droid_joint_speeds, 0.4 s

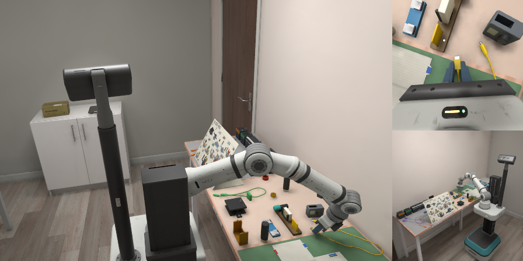R joints 109 59 63 19 78 -142, -80 -615 34, 41 19 -89, 42 -91 0, 14. Torso joints 453. Base. Camera -907 49 900, 90 -18 -39, -21 -98 -3

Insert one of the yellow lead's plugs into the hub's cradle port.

[0.02, -0.15, -0.02, 0.14, 0.13, 0.28, 1.00, 0.000, 0.000, 0.000, 0.000]
